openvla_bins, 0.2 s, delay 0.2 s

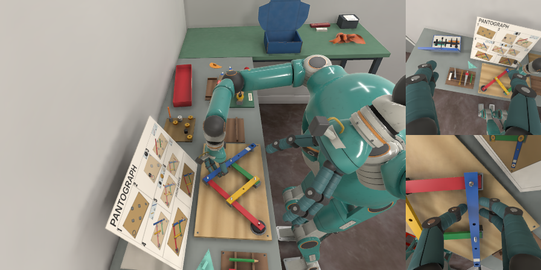R 51 140 975, 6 72 69, -64 -50 58, 20, tips 0 -20 145, 12 17 147, -12 18 146. L 144 79 453, -63 56 53, -6 -72 69, 126, tips 0 75 145, 12 -74 147, -12 -74 147. Base. Camera 809, -6 -73 -68

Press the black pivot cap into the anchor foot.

127 125 126 128 128 128 48 128 128 128 128 127 128 128 126 128 128 128 128 128 128 128 255 128 128 128 128 128 128 128 128 128 128 128 128
